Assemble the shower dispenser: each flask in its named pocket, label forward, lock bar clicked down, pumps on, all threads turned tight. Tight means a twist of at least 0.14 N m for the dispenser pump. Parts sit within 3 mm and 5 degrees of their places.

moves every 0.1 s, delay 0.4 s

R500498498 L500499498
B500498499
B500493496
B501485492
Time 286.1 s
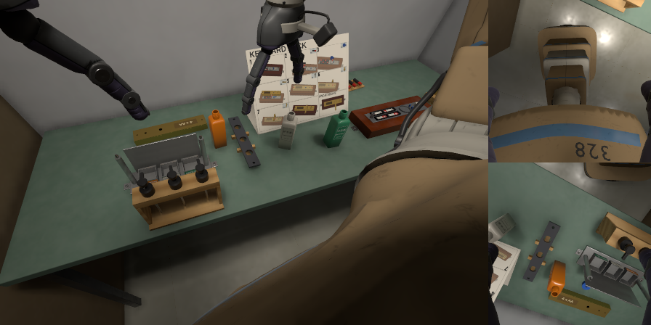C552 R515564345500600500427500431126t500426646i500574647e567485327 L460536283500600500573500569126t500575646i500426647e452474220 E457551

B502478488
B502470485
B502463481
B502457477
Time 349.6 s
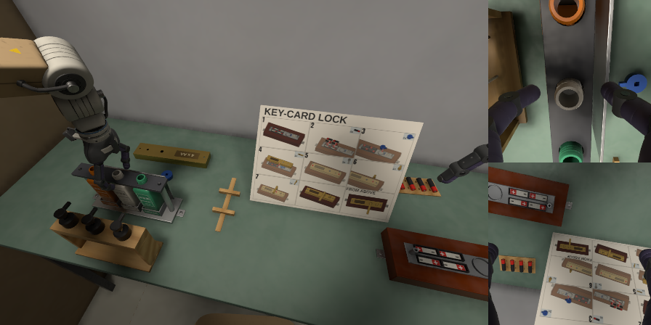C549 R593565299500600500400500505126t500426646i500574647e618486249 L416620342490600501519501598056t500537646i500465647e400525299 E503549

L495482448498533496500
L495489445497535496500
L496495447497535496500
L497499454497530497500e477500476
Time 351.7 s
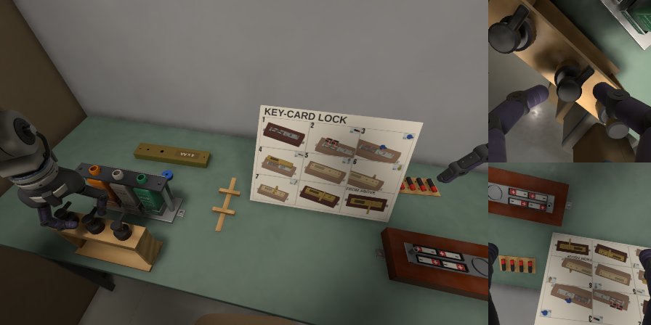C549 R594565299500600500400500505126t500426646i500574647e618486249 L415614307500600500584500554036t500528645i500475645e376520279 E503549

hold
hold
Lt500495500i500505500
hold
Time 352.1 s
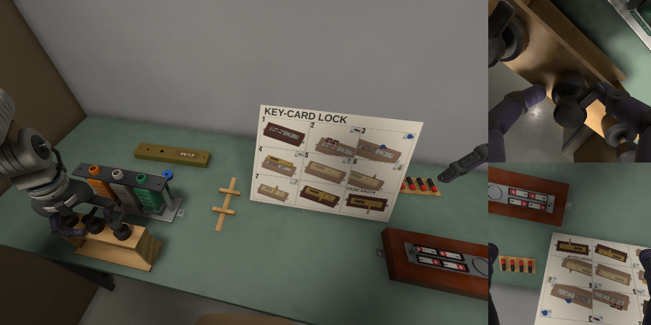C549 R594565299500600500400500505126t500426646i500574647e618486249 L414621307500600499584501554044t500530646i500470646e376525280 E503549

Lt500495500i500505500
Lt500495500i500505500
Lt500495500i500505500
Lt500495500i500505500
Lt500496499i500506499
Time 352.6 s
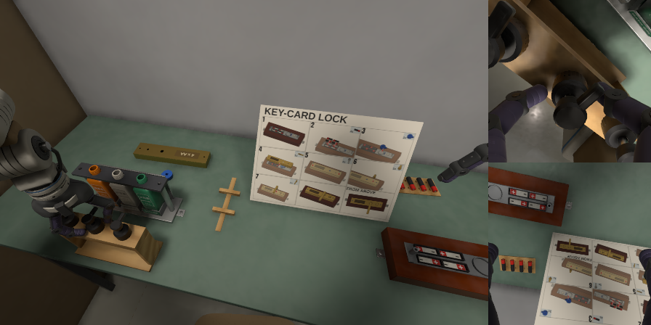C549 R594565299500600500400500505126t500426646i500574647e618486249 L414621307500600500584500554038t500527646i500473647e376525280 E503549

Lt500488496i500518494
Lt500480491i500529487
Lt500479490i500531485
L500491499t500478491i500532486
L500478499
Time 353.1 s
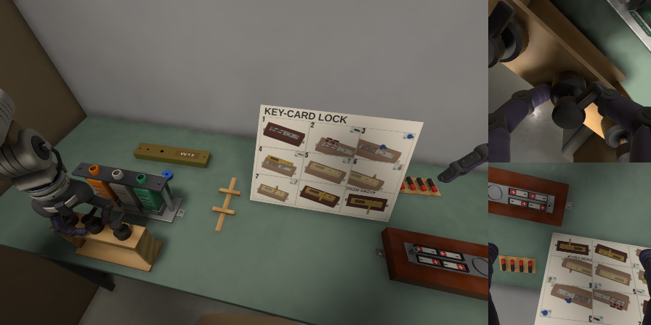C549 R594565299500600500400500505126t500426646i500574647e618486249 L414621307500600500584500554029t500523646i500477647e376525280 E503549

L500463499t500484495i500524491
L500454498t500487496i500520493
L500448499t500485494i500523491e502471489
L501448499t500482493i500526489e506465489
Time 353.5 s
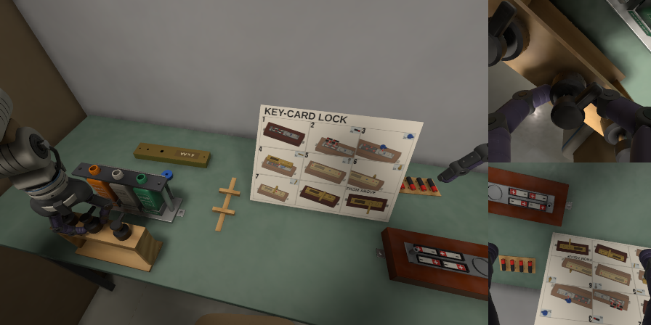C549 R594565299500600500400500505126t500426646i500574647e618486249 L415619307500600500584500554026t500521645i500478646e376525280 E503549

L501453502500493501500t500480492i500529488e510465491
L501465507499479501500t500478491i500531486e510474496
L501477511499467500500e511485503
L501486514500460500500e510492507
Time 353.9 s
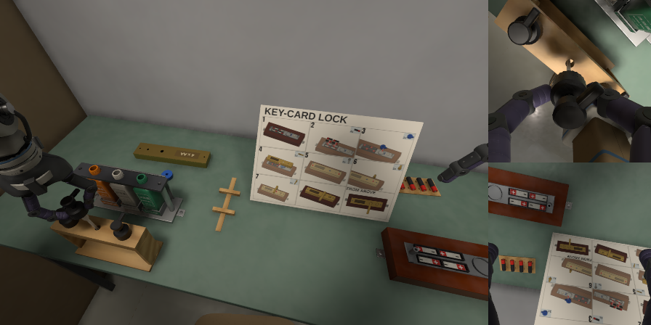C549 R594565299500600500400500505126t500426646i500574647e618486249 L415600307500600500584500554027t500522646i500478646e375517275 E503549

L500491515500457500500e512490507
L500493515500457500500e514490508
L501493515500456500500
L501494515500456501500
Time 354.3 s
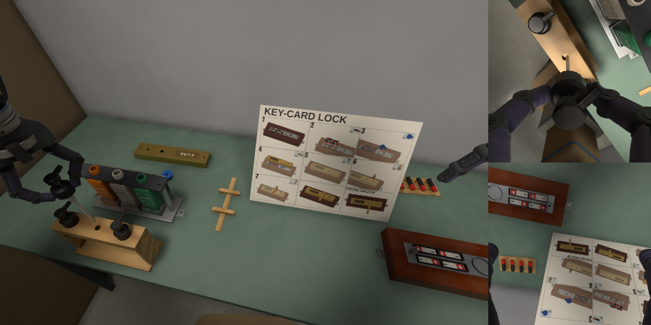C549 R594565299500600500400500505126t500426646i500574647e618486249 L415587310500600500562500579026t500521646i500478646e378506273 E503549

L500494515500457501500
L501495515500457500500e511499510
L501496515501457500500e513494508
L500496516501456500500e514495509
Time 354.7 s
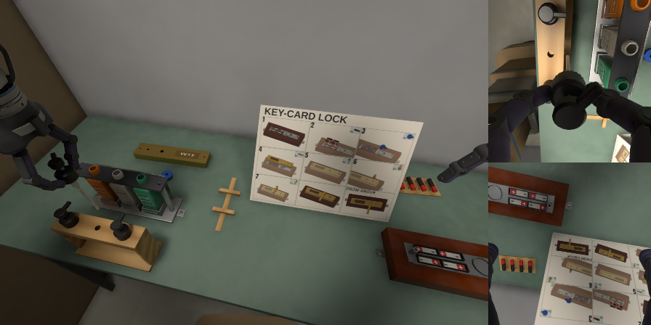C549 R594565299500600500400500505126t500426646i500574647e618486249 L415585317500600499504501600026t500521646i500478646e382503275 E503549

L501496516501456500500e512499511
L501497516500456500500
L501496516500456500500
L500496516500456500500e514499510
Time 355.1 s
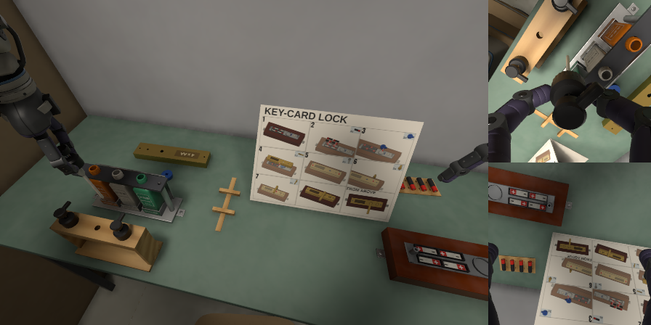C549 R594565299500600500400500505126t500426646i500574647e618486249 L415583324500600499445501584026t500521646i500478646e387502279 E503549

L500496516501456500500e515498510
L500496516501457500500e514501511
L501497514500458500500e514502511
L501496514500460500500e516501510
